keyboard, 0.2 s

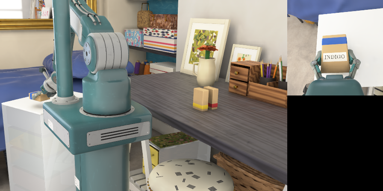R -495 400 1542, -65 61 45, 58 2 81, 58. Base. Camera 1126, 0 25 97, 100 -1 0

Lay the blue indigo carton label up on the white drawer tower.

> f21 x9
